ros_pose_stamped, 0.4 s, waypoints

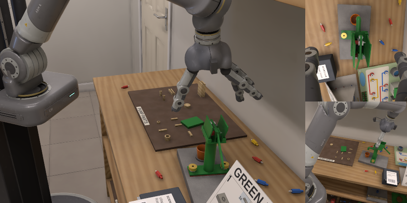R 685 -20 285, 4 19 -98, 90 43 12, 152, tips 0 -87 179, 30 124 157, 0 88 179, -30 125 157. Camera 818 -793 675, -31 83 -46, 94 35 0
pose: {position: {x: 0.6854, y: -0.0196, z: 0.2848}, orientation: {x: -0.527, y: -0.844, z: -0.092, w: 0.035}}
gripper: {position: 0.1520}
thumb: {thumb_x: 0.0000, thumb_y: -0.0872, thumb_z: 0.1787}
index: {index_x: 0.0303, index_y: 0.1244, index_z: 0.1569}
middle: {middle_x: 0.0000, middle_y: 0.0881, middle_z: 0.1791}
ring: {ring_x: -0.0303, ring_y: 0.1247, ring_z: 0.1570}

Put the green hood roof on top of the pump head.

pose: {position: {x: 0.6837, y: -0.0148, z: 0.2847}, orientation: {x: -0.527, y: -0.844, z: -0.092, w: 0.035}}
gripper: {position: 0.1434}
thumb: {thumb_x: 0.0000, thumb_y: -0.0812, thumb_z: 0.1757}
index: {index_x: 0.0303, index_y: 0.1238, index_z: 0.1570}
middle: {middle_x: 0.0000, middle_y: 0.0781, middle_z: 0.1775}
ring: {ring_x: -0.0303, ring_y: 0.1238, ring_z: 0.1577}
